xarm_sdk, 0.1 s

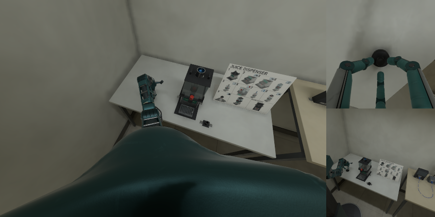R 637 9 55, 0 0 -100, -90 44 1, 38, tips 0 -27 152, 23 13 153, -23 14 152. Base. Camera 94 -10 792, 47 -7 -88, -15 -99 0
arm.set_servo_cartesian([637.2, 8.6, 54.8, 179.7, 0.0, -115.8])
arm.set_gripper_position(216)
arm.move_thumb(0.0, -27.3, 152.5)
arm.move_index(23.3, 13.5, 152.6)
arm.move_middle(-23.5, 13.5, 152.3)
base.move(0.0, 0.0, 0.0)

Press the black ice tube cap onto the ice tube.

arm.set_servo_cartesian([637.2, 8.6, 38.7, 179.9, 0.1, -115.8])
arm.set_gripper_position(219)
arm.move_thumb(0.0, -27.7, 152.4)
arm.move_index(23.9, 13.2, 152.7)
arm.move_middle(-23.6, 13.5, 152.3)
